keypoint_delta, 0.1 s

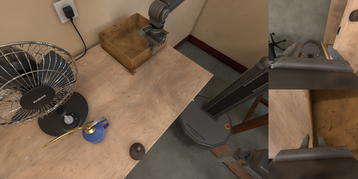R 114 516 542, 0 100 0, -70 0 71, 28. L 298 394 -24, 0 100 0, -71 0 71, 110. Camera 1463, 4 87 50, 100 -5 0

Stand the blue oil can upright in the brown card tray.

R499496499522499477478499522 L500500500500500500500500500
